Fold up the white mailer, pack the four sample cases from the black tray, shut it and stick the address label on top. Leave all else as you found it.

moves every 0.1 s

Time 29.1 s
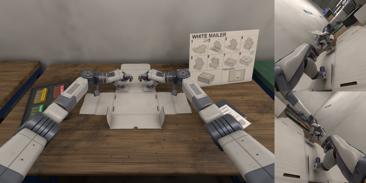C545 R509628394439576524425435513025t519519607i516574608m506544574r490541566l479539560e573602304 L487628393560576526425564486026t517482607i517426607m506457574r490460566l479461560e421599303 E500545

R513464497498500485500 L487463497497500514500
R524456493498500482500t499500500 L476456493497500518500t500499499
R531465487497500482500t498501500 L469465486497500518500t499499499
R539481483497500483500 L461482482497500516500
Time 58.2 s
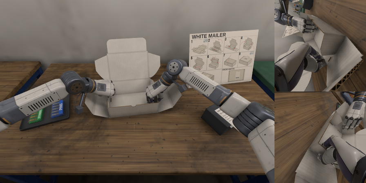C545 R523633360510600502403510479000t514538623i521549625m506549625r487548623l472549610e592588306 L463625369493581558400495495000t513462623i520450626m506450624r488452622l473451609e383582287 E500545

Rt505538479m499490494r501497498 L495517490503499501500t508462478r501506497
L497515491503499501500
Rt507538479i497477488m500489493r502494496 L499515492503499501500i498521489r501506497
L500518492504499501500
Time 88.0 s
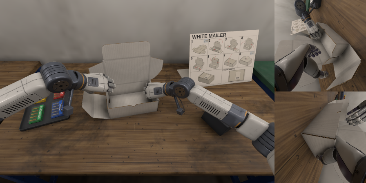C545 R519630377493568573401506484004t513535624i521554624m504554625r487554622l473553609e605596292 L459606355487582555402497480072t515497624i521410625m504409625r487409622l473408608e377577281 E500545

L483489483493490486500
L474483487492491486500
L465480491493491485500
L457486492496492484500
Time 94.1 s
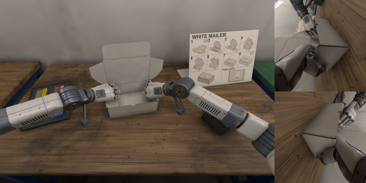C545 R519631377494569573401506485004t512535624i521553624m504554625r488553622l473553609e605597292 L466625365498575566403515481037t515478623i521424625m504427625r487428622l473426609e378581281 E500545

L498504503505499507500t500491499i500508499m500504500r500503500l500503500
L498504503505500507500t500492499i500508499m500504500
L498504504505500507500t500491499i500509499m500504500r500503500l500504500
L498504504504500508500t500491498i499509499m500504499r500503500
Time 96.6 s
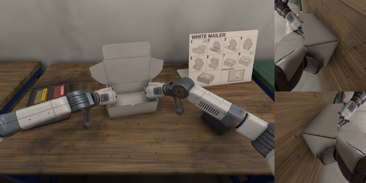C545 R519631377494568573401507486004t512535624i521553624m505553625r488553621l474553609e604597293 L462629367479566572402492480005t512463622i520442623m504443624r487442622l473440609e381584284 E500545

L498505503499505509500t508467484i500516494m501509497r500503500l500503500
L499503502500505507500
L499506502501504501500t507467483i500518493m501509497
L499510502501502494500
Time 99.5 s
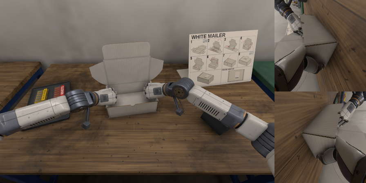C545 R519631377495568573401507486004t512535624i521553624m505553625r488553621l474553609e604597293 L463631367486570570401497483011t512468624i521441624m504443624r488445621l473443609e380583284 E500545

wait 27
R499504502t502533485i499489495m500490495r500497499l499499500 L494517502t504490497i500501500m500501500
R500503502t501530487i499490496m500491496 L496511501t504483494i500505498m500502499
R500502502t501528488i499491496r500498499 L498506501t505478492i500507497m500504498r500501500
R502502500502498502500t500527489i500492497 L501502500m500503499
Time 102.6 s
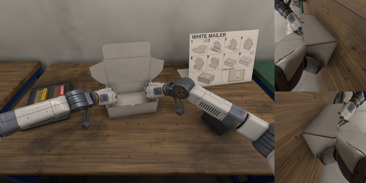C545 R519630376495569573401507486004t512535624i521554624m505554626r487553622l473552609e605597292 L463630366485569571402496483007t513466624i521445623m504445623r488445621l473443609e381583283 E500545

R509501494502502502500t500526490m499492496l501499500 L509501501506507499500t504479493i500504499m500503500l500501500
R518501486502507501500t500525490i500492497 L517502502505512498500m500502500r500501500
R524502482501510501500i499493497 L522502503504515498500
R523502482501510502500t500524490 L522503503503514498500t502478492r500501500e506488513
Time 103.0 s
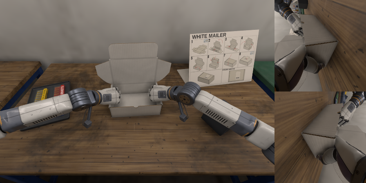C545 R527630371503568573400507498004t512535624i521554624m503554626r487553621l473552609e610598286 L470630367493567574400496495006t515466624i521446623m504446624r488446621l473444609e382582285 E500545

R515502489m501493496 L514503503502510498500e504490509
R506502496501501501500 Lr500501500
Lt502479492r500502499
hold
L501504499t501479492
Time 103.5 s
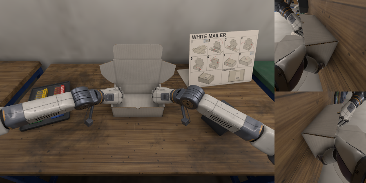C545 R530630369506568573400506502004t512534624i521554624m504554625r487553621l473552609e613599282 L472630368497567574400496499005t514466624i521446623m504446624r487447621l473444609e384580288 E500545

hold
Lm500502499
R500502501t500512496i500497498m500496498r500499500 L500503500t501489496i500502499m500501499r500501500
Rt500501500i500500501m500499500r500500501l500500501 L500501500t501500500i500500501m500500501r501500500
R500501502t500498500i500502500m500502500r500502500l500502500 L499500500t500502500i500498500m500498500r500498500l500498500
Rt500496500i500504500m500505500r500505500l500504500 Lt500504500i500495500m500495500r500495500l500495500
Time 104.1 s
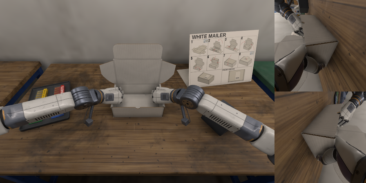C545 R529630369506568573400506502007t512532625i521555625m503554626r487554622l473552610e613599282 L473630368497567574400497500008t515469625i521445624m504445625r488446621l473444609e384580288 E500545

R501500501t500491499i500512500m500510500r500514500l500516500 L499500500t499509499i500487500m500487500r500488500l500487500
R501498500t502486499i500519500m500515499r500518500l500520500 L499499500501502499500t500520500i500474502m500481501r500477501l499479501
R502487498497499501500t503489500i500513501m500514500l500516500 L499488498497501499500t500525500i500470502m500476502r500471501l499473501
R502469496490499502500t502496500l500509499 L498471496490501498500i500479501m500481501l499479500
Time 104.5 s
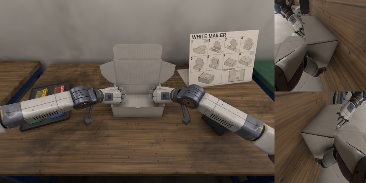C545 R530628368505569573400506501035t514520624i521571625m503569625r487571622l473571610e613598283 L472628367499567574400497501047t515486625i521421625m504426625r487424622l472422611e383578288 E500545

R504455494485500504500 L495456494484500498500t500510500i500490500m500484500r500486499l501489498
R507452491483502505500 L490453493480499498500l501495498
R513458488484507507500m501500500 L475459491479496497500r500497500
R521469485488515508500 L454473491479492497500l500499500
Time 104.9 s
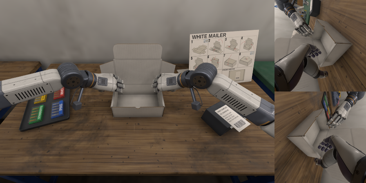C545 R533611364502583556400499504036t514521624i521572625m504572625r487573622l473574609e616588287 L467611364500583555400501499070t515496624i521411625m504411625r487410621l472409608e380563289 E500545

R527478483492522509500t501501500 L437487490480489497500
R529482482494525509500 L432496490482489497500l501500500
R530483482494525509500 L433504490483489497500l500499500
R530482483493524509500 L435511490484490497500
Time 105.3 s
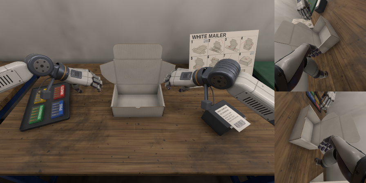C545 R544603357508589546408489537036t515521624i521572625m504572625r487573622l473574609e625584278 L442609359498595532401503483070t515496625i521411625m504411625r487410622l473409609e371561276 E500545

R530482483493524509500 L436516489485491496500e486499473
R529482483494524509500 L437518489486491496500e489499477
R524487486495520507500 L436518489487491496500e491499480
R512493493 L437518489487491496500
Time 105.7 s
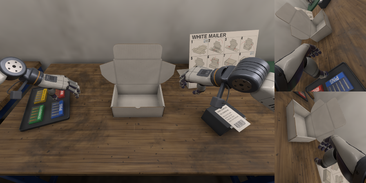C545 R555596350509593536424483563036t515521624i521572625m504572625r487573622l473574609e632579269 L419614354500599515404504472070t515496625i521411625m504411625r487410622l472409609e366561266 E500545

L448521491489493497500
L466529494492496498500
L484527497496498500500
hold
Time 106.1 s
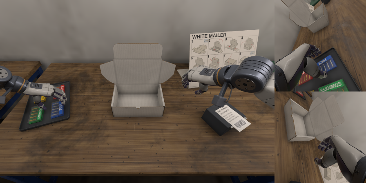C545 R557595349510593534427483567036t515521624i521572625m504572625r487573622l473574609e632578269 L400625350504600501407504463070t515496625i521411625m504411625r487410622l472409609e366563264 E500545

L499503500
L500500500500500500500
hold
hold
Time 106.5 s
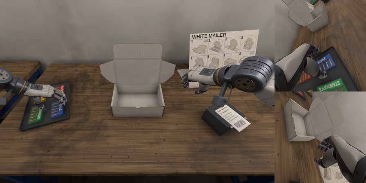C545 R557595349510593534427483567036t515521624i521572625m504572625r487573622l473574609e632578269 L400626350504600501407504463070t515496625i521411625m504411625r487410622l472409609e366563265 E500545

hold
hold
R501500499
R501499498
hold
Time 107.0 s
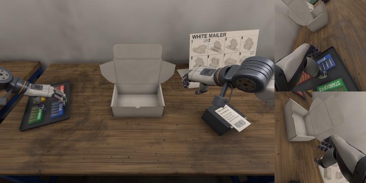C545 R557595349510593534427483567036t515521624i521572625m504572625r487573622l473574609e632578268 L400626350504600501407504463070t515496625i521411625m504411625r487410622l472409609e366563264 E500545

hold
hold
L501510503500505500500t500496500i500505500m500505500r500504500l500505500
L501520505500510500500l500505500
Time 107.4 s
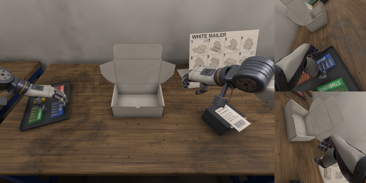C545 R557595349510593534427483567036t515521624i521572625m504572625r487573622l473574609e632578269 L400628351504600501406504467066t515494625i521414625m504413625r487412622l473413610e366564266 E500545

L501522505500508500500t500496500i500505500m500505500r500504500l500503500
L500517502t500496500i500505500m500505500r500505500l499499499
L500508500t500496500i500505500m500505500r500505500l499497498
Lt500496500i500505500m500505500r500505500l499496498
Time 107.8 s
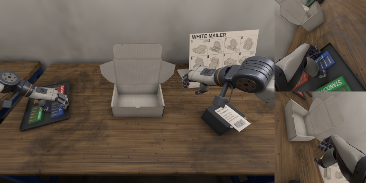C545 R557595349510593534427483567036t515521624i521572625m504572625r487573622l473574609e632578269 L400633352503600501404503471057t514492624i521420625m504419625r487418622l473417611e368566270 E500545

Lt501495500i500505500m500505500r500505500l499492498
Li500505500m500505500r500505500
Lt501499500i500499500m500505500r500505500
Li500499500m500505500r500505500
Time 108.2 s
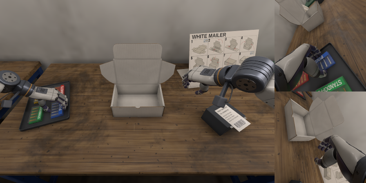C545 R557595349510593534427483567036t515521624i521572625m504572625r487573622l473574609e632578269 L400633352503600501404503472054t515492624i521422626m504424625r487424622l472410609e368566270 E500545

Lt501495500i500503500m500501500r500506500
Lt501488499i500507499m500501499
L499500499t501481499i500510499m500503499r500502499
L499494499t501479499r500503499l500501500
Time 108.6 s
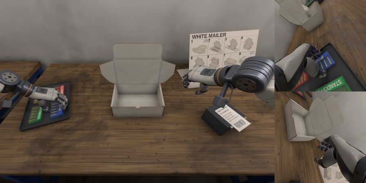C545 R557595349510593534427483567036t515521624i521572625m504572625r487573622l473574609e632578268 L400633351503600501404503472052t515491624i521423625m504424625r487426622l472410609e368566269 E500545

L500481500t501479498i500509499m500505499
L500471500i500511498r500503499
L500477500l500501500
Ll500502501e499494500
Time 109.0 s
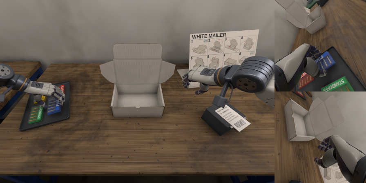C545 R557595349510593534427483567036t515521624i521572625m504572625r487573622l473574609e632578269 L400624351503600501404504471051t515490625i521423625m504424625r487426621l472411609e367564268 E500545

hold
hold
Lr501502500l500499500
L504489500500498500500
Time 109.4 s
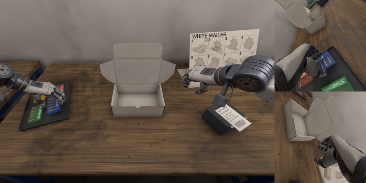C545 R557594349510593534427483567036t515521624i521572625m504572625r487573622l473574609e632578268 L400624351504600501404504471051t515490625i521423625m504424625r488426622l472412610e367563268 E500545

L510470501500495500500
L520463504500489500500
L531474505500482500500
L539488506500477500500
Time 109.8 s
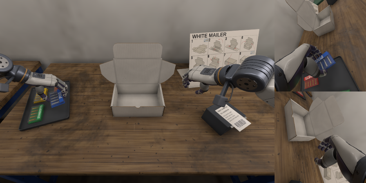C545 R557594349510593534427483567036t515521624i521572625m504572625r487573622l473574609e632578269 L408613353503600502410504458051t515490625i521423625m504424625r488425622l472412610e366559266 E500545

L540493507500476500500
L541492507500475500500e501493503
L541492507500475500500e503493508
L541492507500476499500e505492513
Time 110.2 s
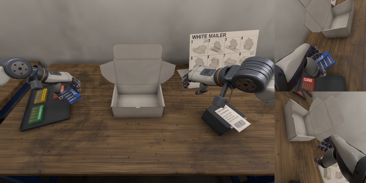C545 R557595349510593534427483567036t515521624i521572625m504572625r487573622l473574609e632578268 L426610356502600502432503426051t515490625i521423625m504424625r488425622l472412610e366558267 E500545

L542493507500476499500
L544492507500475499500
L547493507500475500500
L553494506501477500500
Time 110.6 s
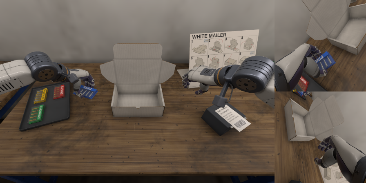C545 R557595349510593534427483567036t515521624i521572625m504572625r487573622l473574609e632578268 L445607359501600503461503408051t515490625i521423625m504424625r488425622l472412610e371556277 E500545

L561495505501479500500
L567498504500482500500e543500552
L569499503500485500500e549498551
L568500502500487500500e554500547
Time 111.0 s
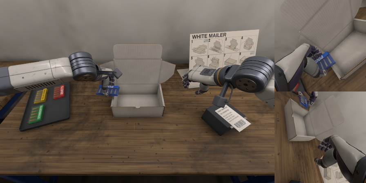C545 R557595349510593534427483567036t515521624i521572625m504572625r487573622l473574609e632578268 L471606360501600504484504401051t515490625i521423625m504424625r488425622l472412610e388556297 E500545

L567500500500488500500e558502542
L566503500500489500500e564502538
Re501499500 L564507501500489500500e565504530
L550520501500492500500e553510521
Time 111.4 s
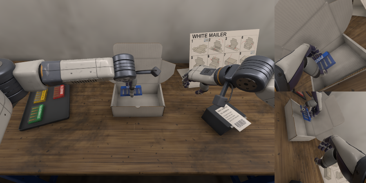C545 R557595349510593534427483567036t515521624i521572625m504572625r487573622l473574609e632578268 L495607361500600503498503400051t515490624i521423625m504424625r488425622l472412610e413556313 E500545

L527536500500496500500
L507549499
L499552500
L498545500e502523497
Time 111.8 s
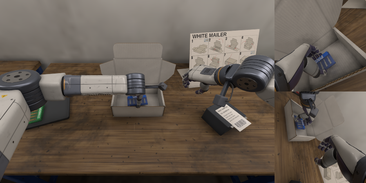C545 R557594349510593534427483567036t515521624i521572625m504572625r487573622l473574609e632577268 L502624361500600503502503400051t515490624i521423625m504424625r488425622l472412610e422566315 E500545

L500530500t499481498m501506499r500503500l500498499e502513498
L500514500
L500507499
hold
hold
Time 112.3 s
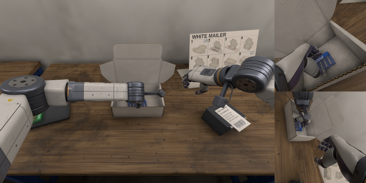C545 R557595349510593534427483567036t515521624i521572625m504572625r487573622l473574609e632577268 L502633361500600503501503400051t514490625i522423625m504424625r488425622l473413610e422570315 E500545

hold
Lt500486499i499508499m500504499l500498499
Lt500495500i500503500m500501500r500501500l500499500
Lt500501500i500499500m500499500r500499500
Lt500503500i500497500m500497500r500497500l499496499
Lt500505500i500495500m500495500r500495500l500495498
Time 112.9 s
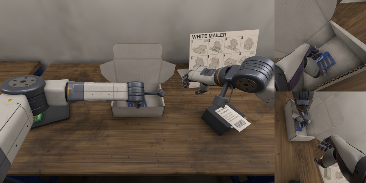C545 R557595349510593534427483567036t515521624i521572625m504572625r487573622l473574609e632577268 L502633361500600503501503400055t515491624i521421626m504422626r488424622l473412610e422570315 E500545

Lt500510500i500487500m500486500r500485499l499492497
Lt500511500i500490500m500489500r500487499l500494498
Lt501510499l499497499
Li500499500r500498500l500501500
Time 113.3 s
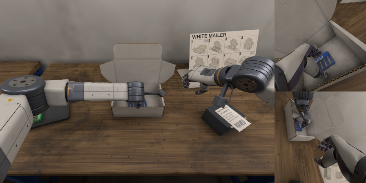C545 R557595349510593534427483567036t515521624i521572625m504572625r487573622l473574609e632577268 L502633361500600503501503400075t515500625i521410626m504410626r488410621l473407608e422570315 E500545

Ll500502501
L500496500i500501500
L500475500t501500500
L499452500t500496501
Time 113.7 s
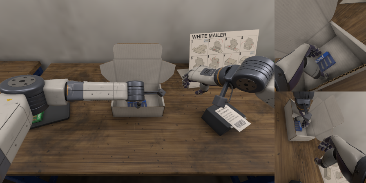C545 R557595349510593534427483567036t515521624i521572625m504572625r487573622l473574609e632577268 L502630361500600503501503400078t516503624i521411626m504410626r488410622l473408608e421569315 E500545

L497439500500499500500t499493501e493467502
L491442500500496500500e493466501
L470459500500487500500
L446480499500478500500
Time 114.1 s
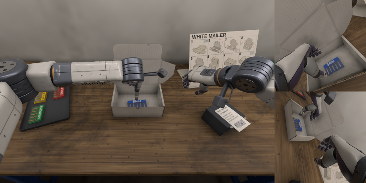C545 R557595349510593534427483567036t515521624i521572625m504572625r487573622l473574609e632577268 L496608361500600504509504400071t515497625i521411626m504410626r488410622l473409608e417557315 E500545

L431494500500473500500e463497485
L428499499499471500500e463497483
L427500499499471500500e464498481
L429501500500471501500e466501480
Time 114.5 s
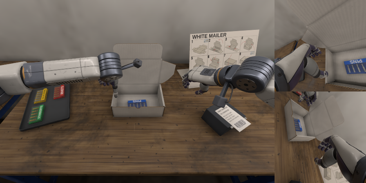C545 R557595349510593534427483567036t515521624i521572625m504572625r487573622l473574609e632577268 L468606360499600503546503411071t515496625i521411626m504410626r488410622l473409608e402556308 E500545

L432502503500471501500e472501482
L435505507499471501500
L440508512499471500500
L444510516500470500500
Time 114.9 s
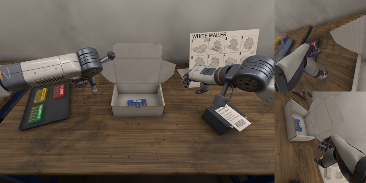C545 R557594349510593534427483567036t515521624i521572625m504572625r487573622l473574609e632577268 L442607363498600502578503437071t515496625i521411626m504410626r488410622l473409608e392557301 E500545

L447511518500471501500
L448512520500471501500e501505500
L449512520500471501500e504502503
L449512521500471501500
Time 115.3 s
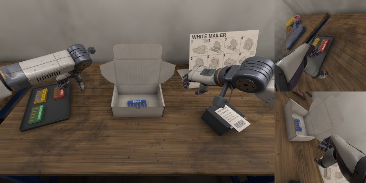C545 R557595349510593534427483567036t515521624i521572625m504572625r487573622l473574609e632577268 L420613370497600501597503474071t515496625i521411626m504410626r488410622l473409608e392560301 E500545

L449513520500471501500
L450512521501472500500
L451511520501472500500
L453511519500474501500
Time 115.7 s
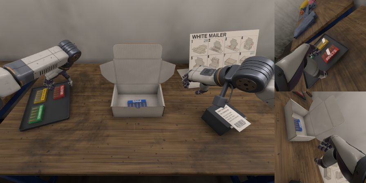C545 R557595349510593534427483567036t515521624i521572625m504572625r487573622l473574609e632577268 L399617378497600499599503515071t515496625i521411626m504410626r488410622l473409608e397563305 E500545

L465519514500480501500
L478527509501487501500
L490521505501494501500
R500500500 L496509502
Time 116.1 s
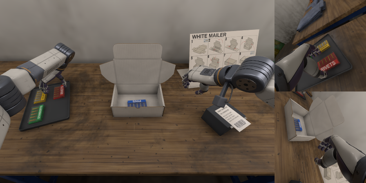C545 R557595349510593534427483567036t515521624i521572625m504572625r487573622l473574609e632577268 L388626382497600498593503535071t515496625i521411626m504410626r488410622l473409608e407567310 E500545

hold
hold
L501500500
L501505499t500497500i500504500m500505500r500505500l500505501
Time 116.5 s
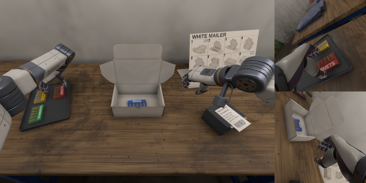C545 R557595349510593534427483567036t515521624i521572625m504572625r487573622l473574609e632577268 L388626383497600499594504535071t515496625i521411626m504410626r488410622l473409608e407567310 E500545

L501515498500499500500
L501521497i500504500m500505500r500505500l500505500
L501520498t500497500i500504500m500505500r500505500l500504500e504506501
L500512500t500497500i500504500m500505500r500505500l500504500
